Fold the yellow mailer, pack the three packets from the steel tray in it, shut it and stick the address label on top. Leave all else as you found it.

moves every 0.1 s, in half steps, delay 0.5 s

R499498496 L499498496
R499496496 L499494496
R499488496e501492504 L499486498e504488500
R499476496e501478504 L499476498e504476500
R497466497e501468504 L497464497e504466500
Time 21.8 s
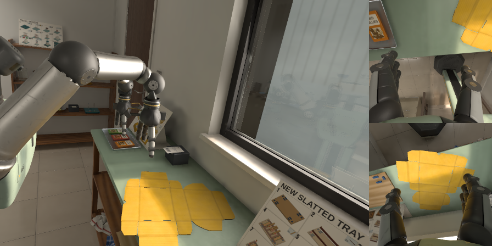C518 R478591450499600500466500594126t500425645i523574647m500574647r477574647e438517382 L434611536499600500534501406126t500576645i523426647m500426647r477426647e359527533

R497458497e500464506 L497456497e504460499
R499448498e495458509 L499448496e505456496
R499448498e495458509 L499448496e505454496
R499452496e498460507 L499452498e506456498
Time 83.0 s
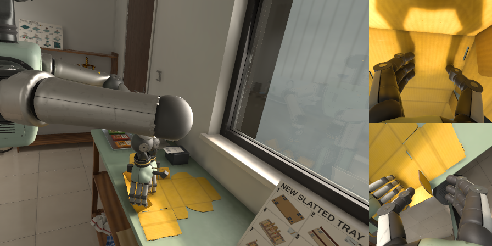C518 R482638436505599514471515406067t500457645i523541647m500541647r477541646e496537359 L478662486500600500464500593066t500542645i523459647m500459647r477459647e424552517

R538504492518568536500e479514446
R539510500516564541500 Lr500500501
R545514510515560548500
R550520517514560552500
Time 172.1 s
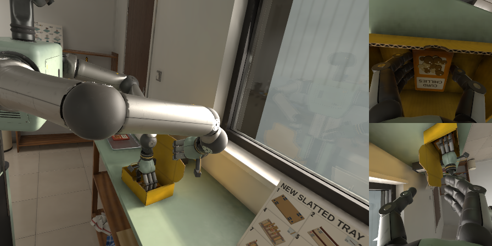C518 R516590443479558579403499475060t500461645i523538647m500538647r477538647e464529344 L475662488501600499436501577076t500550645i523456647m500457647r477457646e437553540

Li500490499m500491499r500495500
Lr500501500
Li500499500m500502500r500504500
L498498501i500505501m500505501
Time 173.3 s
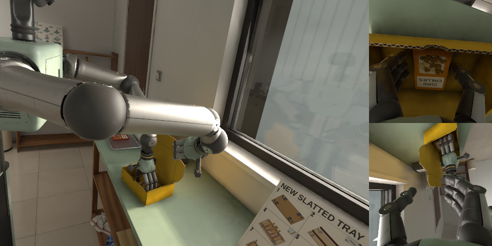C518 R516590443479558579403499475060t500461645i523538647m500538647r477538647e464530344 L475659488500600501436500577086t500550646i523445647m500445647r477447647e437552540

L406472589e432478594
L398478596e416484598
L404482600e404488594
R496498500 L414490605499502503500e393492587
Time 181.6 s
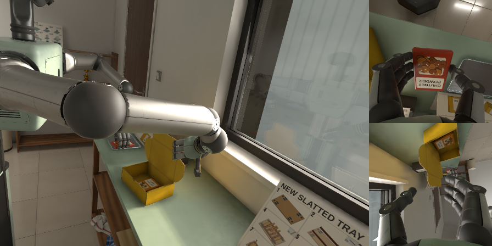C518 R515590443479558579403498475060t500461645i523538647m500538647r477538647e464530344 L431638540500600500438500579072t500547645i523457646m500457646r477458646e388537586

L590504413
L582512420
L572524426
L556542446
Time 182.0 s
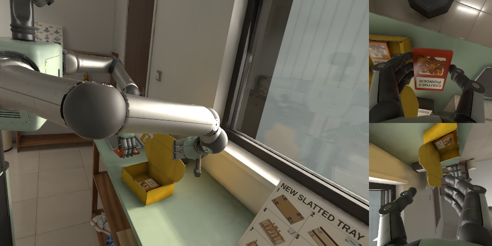C518 R516590443479558579403498475060t500461645i523538647m500538647r477538647e464530344 L447637516500600501436499577072t500547645i523457646m500457646r477458646e415537571

L541558462e529534443
L525562477e519532456
L516558487
L505546496
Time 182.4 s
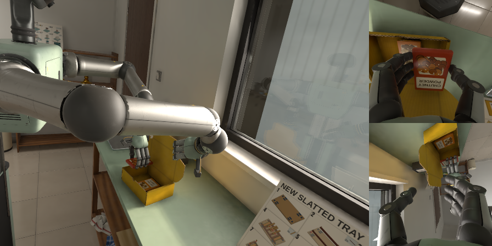C518 R516590443479557579403498475060t500461645i523538647m500538647r477538647e464530344 L466639497499600501436499577072t500547645i523457646m500457646r477458646e432540552

L499530498
L498520501
L498512501
L498504501499500498500
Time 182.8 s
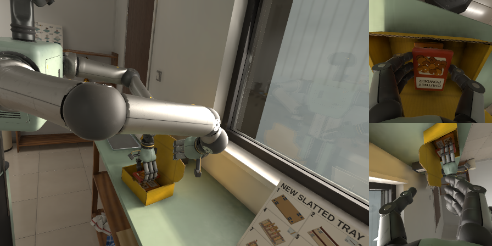C518 R516590443479557579403498475060t500461645i523538647m500538647r477538647e464530344 L475652489499600501436499577072t500547645i523457646m500457646r477458646e437548541

hold
hold
hold
hold
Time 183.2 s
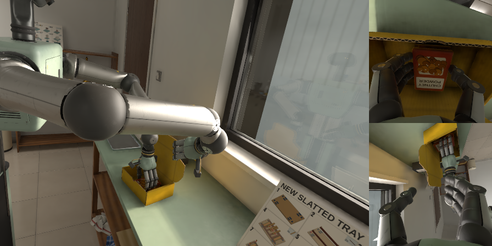C518 R516590443479557579403498475060t500461645i523538647m500538647r477538647e464530344 L476658489500600500436499577072t500547645i523457646m500457646r477458646e437551540

hold
hold
hold
hold
hold
hold
Lt500472496r500516499
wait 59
Lt500485499i500509500m500509500r500508500
Lt500499500i500500501m500500501r500500501
Lt500501500i500499500m500499500r500499500
L497500503
Lt500501500i500500499m500500499r500500499
Li500499500m500499500r500499500
Lt500504500i500495500m500495500r500495500
Lt500508500i500490500m500490500r500490500
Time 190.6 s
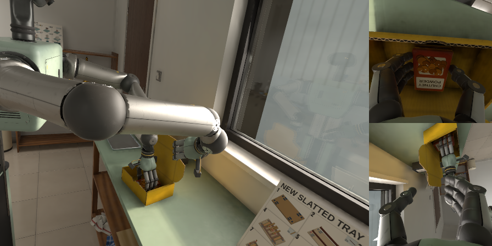C518 R516590443479557579403498475060t500461645i523538647m500538647r477538647e464530344 L476659489500600500436500577076t500549645i523456647m500456646r477456647e437551540

Lt500508500i500491500m500490500r500491500
Lt500505500m500494500
Lt500501500
hold
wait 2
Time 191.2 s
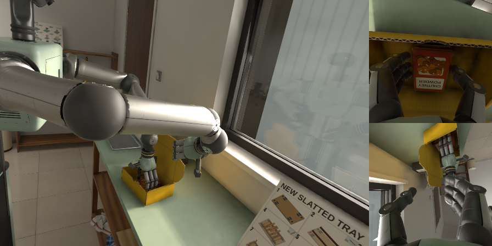C518 R516590443478557579403498475060t500461645i523538647m500538647r477538647e464530344 L476659489500600500436500577090t500555645i523448646m500447646r477448647e437551541

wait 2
L498492501
L496484500
L492460501
L484428504
L466418522
L439434548e467458564
R497498503500500500500 L418454571e449468583
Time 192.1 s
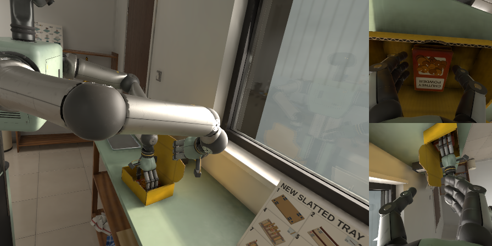C518 R516590443479557579403498475060t500461645i523538647m500538647r477538647e464530344 L476658489500600500436500577093t500556645i523446646m500445646r477446647e437550541

L407470586e430478594
L403478596e415486596
L406484599e405484591
R496498500 L413488607501502502500
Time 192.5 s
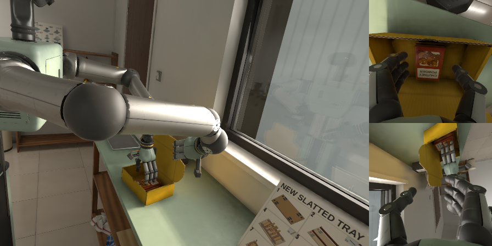C518 R516590442478557579403498475060t500461645i523538647m500538647r477538647e464530344 L470644492501600500436500577093t500556645i523446646m500445646r477446647e433542551

L429496614501504502500
L438502626501506502500
L442506637500506500500
L447508637500508500500
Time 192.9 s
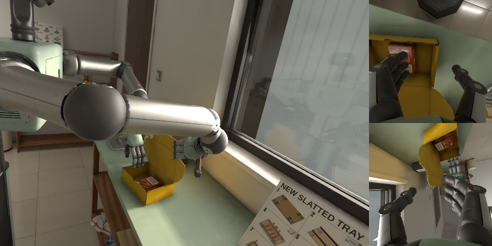C518 R516590443478557579403498475060t500461645i523538647m500538647r477538647e464529344 L451638510501600500436501577093t500556645i523446646m500445646r477446647e414537571

L448508635502508499500
L450508629503508501500
L450508629503506501500
L451506627502506499500
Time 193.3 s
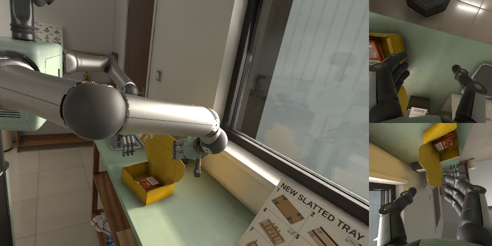C518 R515590443478557579403498475060t500461645i523538647m500538647r477538647e464530344 L436637536500600500439500579093t500556645i523446646m500445646r477446647e386537587

L450506629502508499500
L450506629502508499500
L451506627502508499500
L450508629502508499500
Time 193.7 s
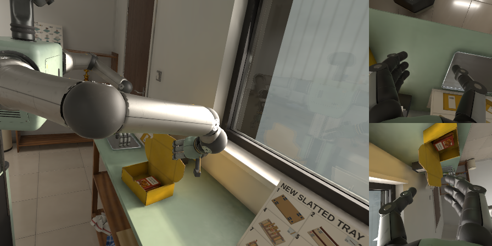C518 R515590443478557579403498475060t500461645i523538647m500538647r477538647e464530344 L425639565500600500444500583093t500556645i523446646m500445646r477446647e361537591

L448508630503508501500
L449506628503508501500
L449506628502508499500
L451508627502506499500
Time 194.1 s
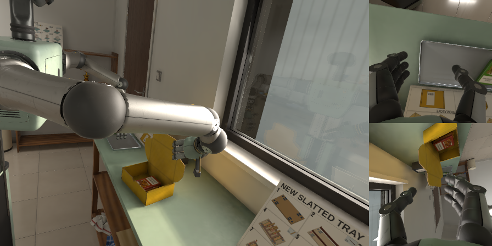C518 R515590443478557579403498475060t500461645i523538647m500538647r477538647e464530344 L414641593500600500448500585093t500556645i523446646m500445646r477446647e347538590

Re501500504 L451514622502506499500e554506507
L461528597503506501500e568508508
L480542557e561514502
L490548523503502501500e544522498
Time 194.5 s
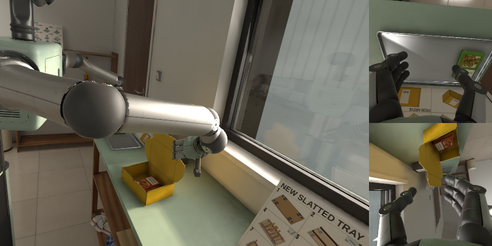C518 R515590443478557579403498475060t500461645i523538647m500538647r477538647e464530344 L403643621500600499453500588093t500556645i523446646m500445646r477446647e346538590

L493540505
L497524499
L499508496
L499500496
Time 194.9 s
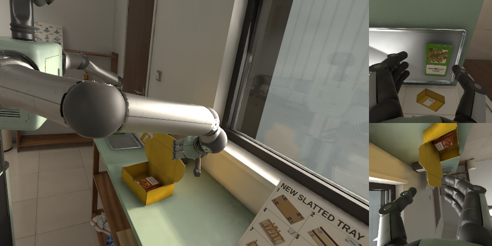C518 R515590443478557579403498475060t500461645i523538647m500538647r477538647e464530344 L395648644500600499457501590093t500556645i523446646m500445646r477446647e358540591

hold
hold
hold
hold
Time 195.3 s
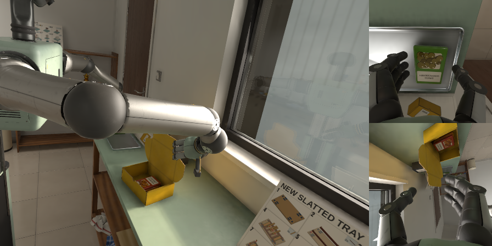C518 R515590443478557579403498475060t500461645i523538647m500538647r477538647e464530344 L394656646500600500457500590093t500556645i523446646m500445646r477446647e361543591

hold
hold
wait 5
L501508497t500496500i500503500m500503500r500502500
L503518497500498500500t500493500i500507500m500506500r500505500
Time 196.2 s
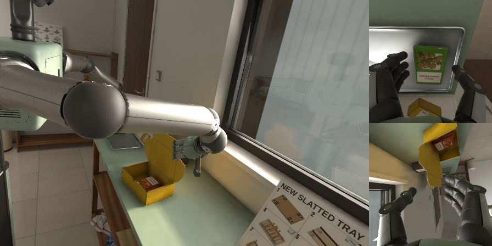C518 R515590443478557579403498475060t500461645i523538647m500538647r477538647e464530344 L394656646500600500457500590093t500556645i523446646m500445646r477446647e361543591

L503520497t500490500i500510500m500510500r500509500
L499516496t500490500i500511500m500511500r500511500
L499510498i500506500m500506500r500505500
L499506498t500505500i500500501m500501500r500505500
L499504498t500500501i500503500m500503500r500502500
L497504499t500488500i500509500m500508500r500507500
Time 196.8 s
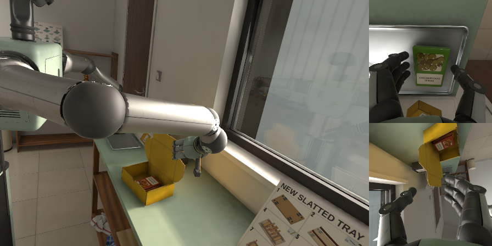C518 R515590443478557579403498475060t500461645i523538647m500538647r477538647e464530344 L394660646500600500456500590082t500551645i523451646m500451646r477450647e364545590

Lt500475497i500515499m500514499r500513499
Lt500474497i500515499m500515499r500515499
L497500499t500472495i500518498m500518498r500518498
L497494499i500519498m500519498
